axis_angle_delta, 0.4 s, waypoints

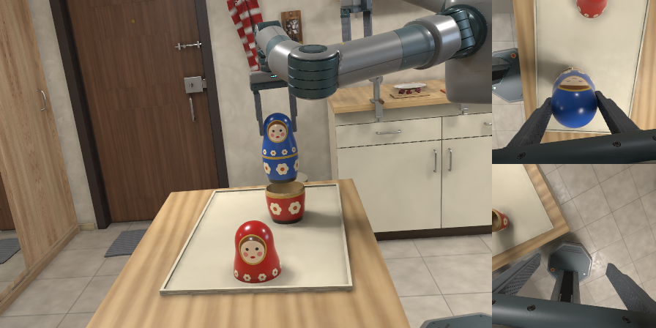R 444 12 1311, 0 0 -100, 0 -100 0, 128. L 471 448 1143, 0 0 -100, 72 69 0, 81. Base. Camera -365 1520 1461, 64 -71 -29, -76 -64 -11

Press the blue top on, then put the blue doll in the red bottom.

right position: -0.2 0.0 0.0; rotation: 0.37 -0.93 0.00 0.1
left position: 0.1 -0.7 -0.8; rotation: -0.69 -0.32 -0.65 0.6; gripper: 7.1
base: 0.0 0.0 0.0
